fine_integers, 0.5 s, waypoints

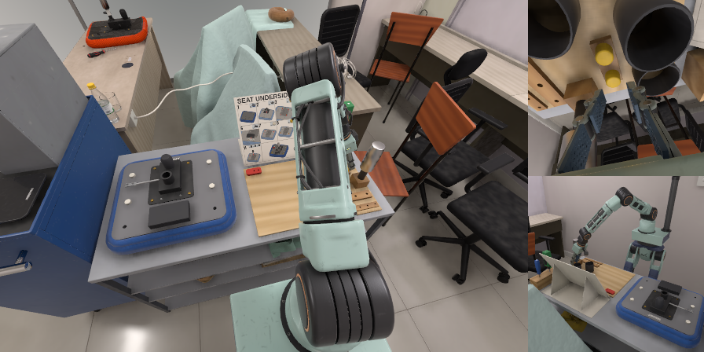R 524 -374 79, 0 -44 -90, 100 0 0, 39. Base. Camera -6 118 772, 61 -14 -78, -23 -97 0
52449,-37425,7936,19731,19638,-4574,3867,0,0,0

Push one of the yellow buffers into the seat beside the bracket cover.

52362,-37504,5065,19694,19672,-4569,3867,12,8,0
